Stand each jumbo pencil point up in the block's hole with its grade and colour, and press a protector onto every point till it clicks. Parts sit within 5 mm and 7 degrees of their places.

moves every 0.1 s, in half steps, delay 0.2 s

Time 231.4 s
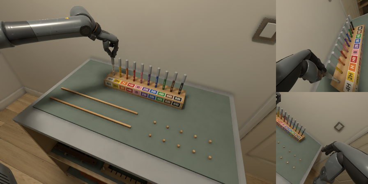C544 R587557293500600501532499595096t517487622i529606623m506607625r482607621e564532184 L470594419502600508417506444000t516455622i524448625m506452622r487459558e378550347

L500476500t505473485i499518491m500512493r500499499
Lt505472485r500499499
Lt506471483i498519490m500513492r500499499
L500500500
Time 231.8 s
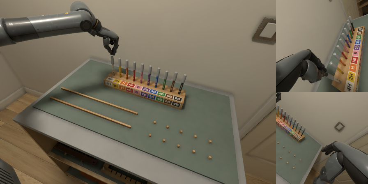C544 R587557293500600501532500595096t517487622i529606623m506607625r482607621e564532184 L470590419501600507417505444000t516455621i524449625m506451623r487458557e378549348

hold
hold
L519498491t505473485i499517492m500512493
L538498484t504480490i499513494m500508495r500499498
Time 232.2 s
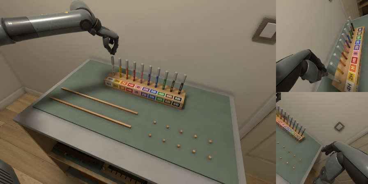C544 R587557294500600501532500595096t517487622i529606623m506607625r482607621e564532184 L470590419501600507417504444000t516454621i524449625m506451623r486457556e378549348

L546500483t502488494i499509497m500504498
L542506485t501496497i500505498m500501500r500499498
L527518490t500503500i500501500m500497502r500499498
L508524497t500503500r500500501
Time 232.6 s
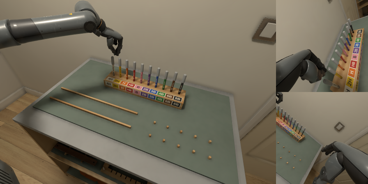C544 R587557293500600501532500595096t517487622i529606623m506607625r482607621e564532184 L478590416501600506417504444000t516455621i524448625m506450623r486457555e383552350

L498528500i500499500r500501504
L496528501i500501500r500502505
L496534499t502488495i499508497m500506496r500502505
L494542501t504475488i499515493m500512492r500501502
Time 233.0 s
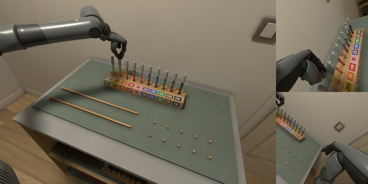C544 R587557293500600501532499595096t517487622i529606623m506607625r482607621e564532184 L480594415502600507417505444000t516459621i524448625m506448625r486457557e384554350

L494542503t506468484i498519491m500516490r500500499
L494538503r500499498
L496522503r500499498
L500502502i498520491r500499498
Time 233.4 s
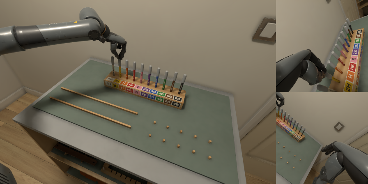C544 R587557292500600501532499595096t517487622i529606623m506607625r482607621e564532184 L480594415503600509417507444000t515457621i524448625m506449624r487458559e383555350

L500486502
L502476500t506471484i498521490m500514491
L519474493i498519490
L536486484
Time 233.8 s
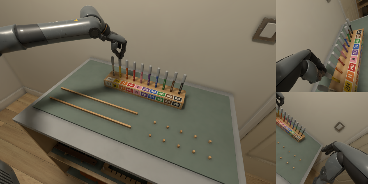C544 R587557294500600500532500595096t517487622i529606623m506607625r482607621e564532184 L480593415501600506417504444000t515454621i524449625m506450623r486457557e384553350

L544498481
L542508485
L527516492m500515491
L508526497
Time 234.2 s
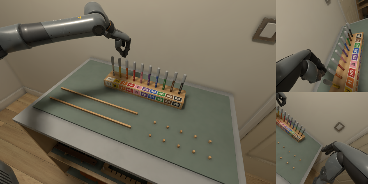C544 R587557293500600501532499595096t517487622i529606623m506607625r482607621e564532184 L487590412501600506417504444000t515453621i524449625m506450623r486457557e389556352

L496528499t505475486i499516492m500513492r500499499e495504497
L494528499t504483491i499512494m500510494r500499498e493500497
L494540501t503491495i499508497m500506497r500499498
L495548505t502491495r500499498
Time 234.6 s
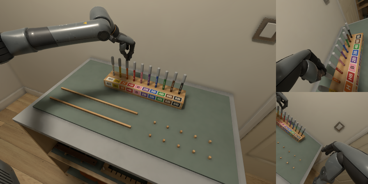C544 R587557293500600501532499595096t517487622i529606623m506607625r482607621e564532184 L490593411502600507417506444000t515452620i524448625m506449624r486457556e390556352

L495548505t504480488i499516493m500512493r500500501
L495544505t505476486i498519491m500515491
L497526505
L500508502m500515491
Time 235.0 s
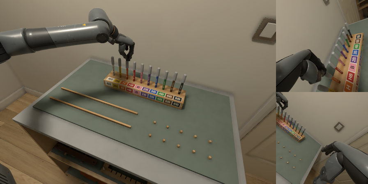C544 R587557292500600501532499595096t517487622i529606623m506607625r482607621e564532184 L490594411503600509417507444000t515452619i524447625m506448624r486457555e390557352

L500490502i499518491m500515491
L502476500t506475486i499518491
L517476493m500515491
L536486484t506474487i498519491m500516491
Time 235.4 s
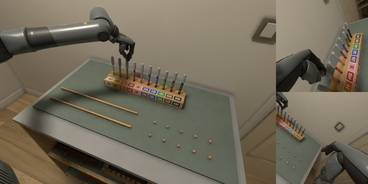C544 R587557294500600500532500595096t517487622i529606623m506607625r482607621e564532184 L490593412501600506417504444000t515452619i524449624m506449624r486456556e390555352

L544498483
L542506485t506474486
L527518490m500516490
L508526497
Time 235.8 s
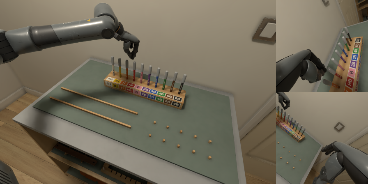C544 R587557293500600501532499595096t517487622i529606623m506607625r482607621e564532184 L497590408501600506417504444000t515451620i524448625m506449624r486456556e397557354

L498528498t505477487i499518492m500514492r500500499
L494528501t504485491i499513494m500511494r500499498
L494538503t502492495i499509496m500507496
L495546505t501500499i500505499m500503499r500499498
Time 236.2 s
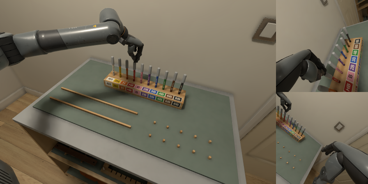C544 R587557293500600501532499595096t517487622i529606623m506607625r482607621e564532184 L500593407502600507417506444000t515451620i524447625m506449624r486456556e397559354

L494546503t503489494i499512495m500509495r500500501
L494542503t505478488i498519491m500516491
L496526503t505476487i498520490m500517490
L500506502r500501501
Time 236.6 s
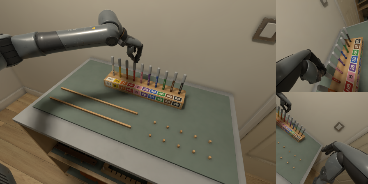C544 R587557292500600501532499595096t517487622i529606623m506607625r482607621e564532184 L499594407503600508417507444000t516451619i524447625m506448624r486457555e397560353

L500490502
L502476502t506476487
L517474493t506475486i498519490
L536486482m500516490
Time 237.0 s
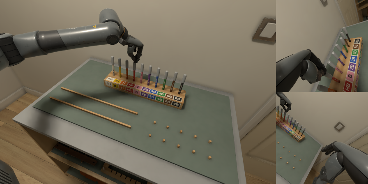C544 R587557294500600500532500595096t517487622i529606623m506607625r482607621e564532184 L500593408501600506417504444000t515451619i524448625m506449624r486457556e397558354

L544500481t506475486
L542504485i498519491
L527504492
hold
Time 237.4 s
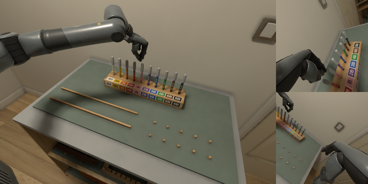C544 R587557293500600501532499595096t517487622i529606623m506607625r482607621e564532184 L507590404501600506417504444000t515451620i524448625m506449624r486457556e404559355

Lt505478488i499518492m500515492r500499499
Lt504485492i499513494m500511494r500499498
Lt502493496i499509497m500507497
L500502500t501500499i500505499m500503499r500499498
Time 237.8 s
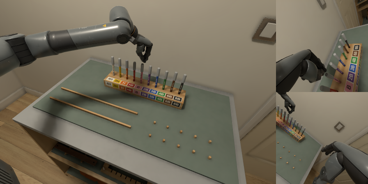C544 R587557293500600501532499595096t517487622i529606623m506607625r482607621e564532184 L509590404501600506417504444000t515451620i524448625m506448624r486457556e405560355

Lt500507501i500501500m500500501
L500502500t500507501i500501500m500499501r500500502
Lr500501504
Lt500504500m500499500r500502505
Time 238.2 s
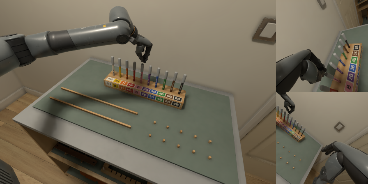C544 R587557294500600501532500595096t517487622i529606623m506607625r482607621e564532184 L509591404501600506417504444000t515455620i524448625m506449625r486457554e405560355

Lr500502504
Lt500501500r500501503
L500508500t501488496i499507497m500506496
L500520500t504475489i499514493m500513492
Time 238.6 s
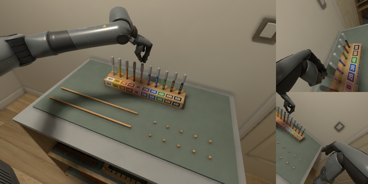C544 R587557294500600501532500595096t517487622i529606623m506607625r482607621e564532184 L509591404501600506417504444000t515459620i524448626m506448625r487459559e405560355

L498528500t504472486i499515492m500514491r500499498
L498526500t503482491i499510495m500510494
L496534501t505474486i499518492m500515491r500499497e493506497
L496544501r500499498
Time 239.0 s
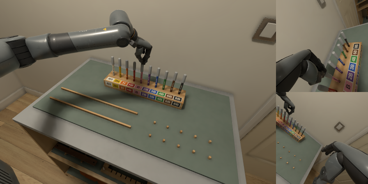C544 R587557293500600501532499595096t517487622i529606623m506607625r482607621e564532184 L509593404502600507417505444000t515454619i524449624m506449624r487458560e405561355

L494548503t506474486r500499498
L496548503i498519491
L496536503m500516490
L500518502i498520490m500517490
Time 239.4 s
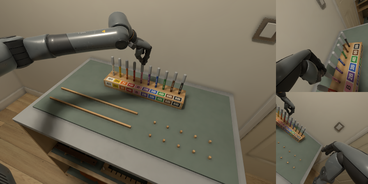C544 R586557292500600501532499595096t517487622i529606623m506607625r482607621e564532184 L509594404503600509417508444000t515452619i524448625m506448624r486457557e405561355

L500500502t506475486
L500484502t506474487i498521490
L510476496
L528480488i499518491
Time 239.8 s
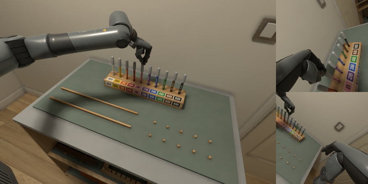C544 R587557294500600500532500595096t517487622i529606623m506607625r482607621e564532184 L509593404501600506417505444000t515452619i524449625m506449624r486457556e405560355

L542494481t507474485
L546502481
L534512487
L517520495
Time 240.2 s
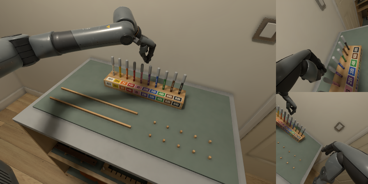C544 R587557293500600501532499595096t517487622i529606623m506607625r482607621e564532184 L516590401501600506417504444000t515451620i524449625m506448625r486457556e412560356

L502528500
L496528501t505480490i499515493m500514492r500499498
L494536501i499516492m500515491
L494546503t507475486i498520490m500518489r500500499
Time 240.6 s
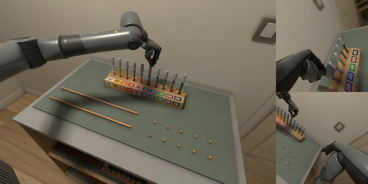C544 R587557293500600501532499595096t517487622i529606623m506607625r482607621e564532184 L519593400502600507417505444000t515451620i524448625m506448625r486457556e414562355

L495550505
L495550505r500500501
L496540503
L498520502
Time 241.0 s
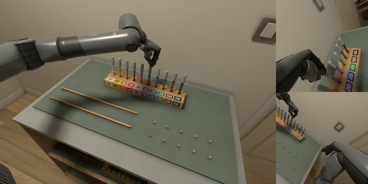C544 R586557292500600501532499595096t517487622i529606623m506607625r482607621e564532184 L519594400503600508417508444000t515450619i524448625m506447625r486457555e413563355

L500502502r500501501
L500486502e501484504
L510478496
L528480488
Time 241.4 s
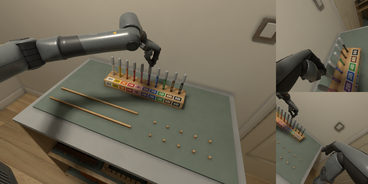C544 R587557294500600500532500595096t517487622i529606623m506607625r482607621e564532184 L519593400501600506417505444000t515451620i524448625m506448625r486457556e413561355

L540492482
L546502481
L537512488
L517522493
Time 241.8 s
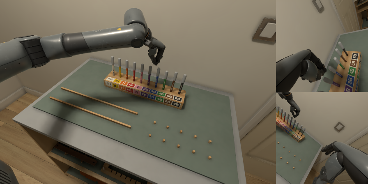C544 R587557293500600501532499595096t517487622i529606623m506607625r482607621e564532184 L525590398501600506417504444000t515451620i524448625m506448625r486457557e421561355

L500528500t506477487i499518491m500516490r500499499
L494528501t504485491i499513494m500512493r500499498
L494536501t503492496i499509497m500508496
L496546503t501501499i500505499m500505498r500499498
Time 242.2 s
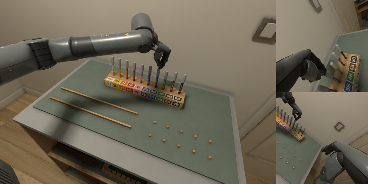C544 R587557293500600501532499595096t517487622i529606623m506607625r482607621e564531184 L529593397502600507417505444000t515450620i524448625m506448625r486457556e422562355

L497550505t503489494i499512495m500511494r500499500
L495550505t505478487i498519491m500517490r500500501
L497538505t505476487i498520490m500518489
L498518502
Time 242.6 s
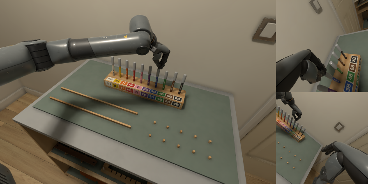C544 R586557292500600501532499595096t517487622i529606623m506607625r482607621e564531184 L529594396503600508417507444000t515451618i524447625m506447625r486456555e422563355

L500500502t506476487
L500484502m500518490
L510476496
L526478488
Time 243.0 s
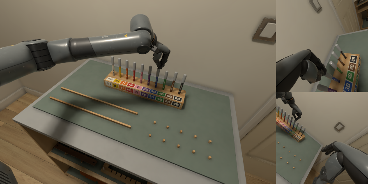C544 R587557294500600500532500595096t517487622i529606623m506607625r482607621e564532184 L529593396501600506417505444000t515451619i524449625m506448624r486456556e422562355

L540492482t507475486
L546502483
L537506488
Li498519491
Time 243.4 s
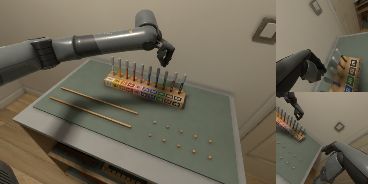C544 R587557293500600501532499595096t517487622i529606623m506607625r482607621e564532184 L535590394501600506417504444000t515451619i524449625m506448625r486456556e430561354

L500500498
Lt505481490i499515493m500514492r500500499
Lt503489494i499511495m500510494r500499498
Lt502496498i499507498m500506497
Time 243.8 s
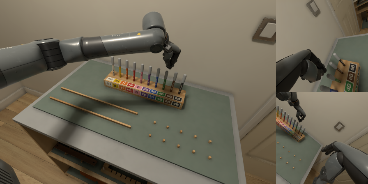C544 R587557293500600501532500595096t517487622i529606623m506607625r482607621e564532184 L539591393501600506417504444000t515450620i524448625m506448625r486456556e432561354

Lt501504500i500502499m500502499r500499498e496494503
L497500492t500507501i500501500m500501500r500500501
L494502487i500501500m500501500r500501503
L496514488t500505501m500500501r500502504
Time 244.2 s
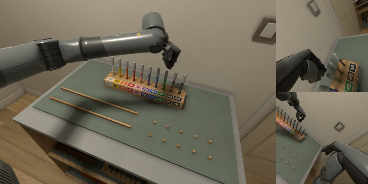C544 R587557293500600501532500595096t517487622i529606623m506607625r482607621e564532184 L539591392501600506417504444000t515453620i524448625m506448625r486456554e431560354

L499522496m500499500r500502504
L503520504t500504501i500501500r500501503
L504510510m500500499r500500503
L504508510t501498500i500503499m500503499r500500503
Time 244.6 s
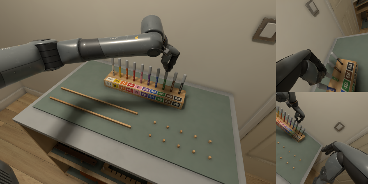C544 R587557293500600501532499595096t517487622i529606623m506607625r482607621e564532184 L538594391501600507417505444000t515457620i524448626m506447626r487459559e430562354

L502508510t501496500i500504499m500503499
L499516508t502494499i500505498m500504498
L497526507t502493499
L497538505t503492498i500506498m500505497
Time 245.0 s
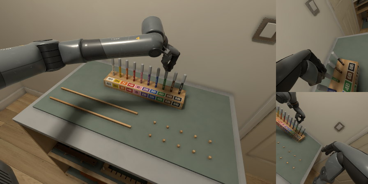C544 R587557293500600501532499595096t517487622i529606623m506607625r482607621e564532184 L539594393502600507417505444000t514458621i524448625m506447625r487459562e431562353

L497544505t503491498m500506497
L495546505t503490498i500506498
L497542505t503489497i499507497m500507496
L501526504t504488497i499508497m500508496
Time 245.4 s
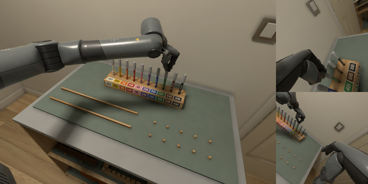C544 R586556292500600501532499595096t517487622i529606623m506607625r482607621e564532184 L539594393503600508417507444000t514458621i524449625m506447625r487459562e431563353

L502506502t504487496i499510496m500509495r500500499
L502490502
L504478499t504486495m500510495
L517476491t504486494i499510495m500509495r500500499
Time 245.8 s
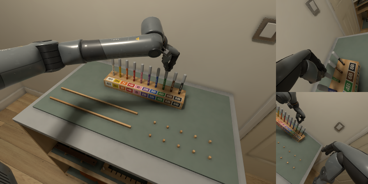C544 R587557293500600501532500595096t517487622i529606623m506607625r482607621e564532184 L539594393501600507417505444000t515456622i524448625m506447625r487459562e432562353

L534486485t504485494m500510495
L544498481t504484493i499511495r500500499
L544504483t504483493m500511494
L527504492t504483492i499512495
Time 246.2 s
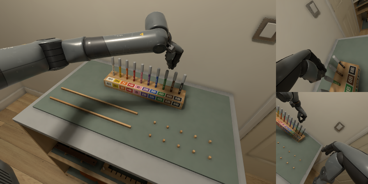C544 R587557293500600501532499595096t517487622i529606623m506607625r482607621e564532184 L544590391501600506417504444000t515455622i524448625m506448625r487459560e438560352

Lt505482491i499513494r500500499
Lt504485493i499512495m500510494r500499498
Lt503493497i499507497m500506497r500499497
Lt502501500i500502499m500502499
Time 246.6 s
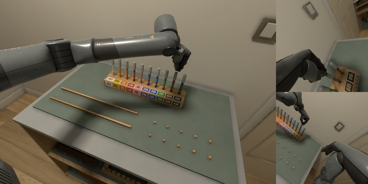C544 R587557293500600501532500595096t517487622i529606623m506607625r482607621e564532184 L549591389501600506417504444000t515454621i524448625m506448625r487459560e441560351

Lt501503501i500501500m500501500r500499498
L502498500t501502500r500500501
Lr500501502
Lm500501499r500501503
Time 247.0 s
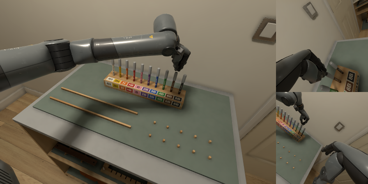C544 R587557293500600501532500595096t517487622i529606623m506607625r482607621e564532184 L549591389501600506417504444000t515457622i524447625m506448625r486457557e441560351

Lr500501503
hold
hold
L500514500m500501499
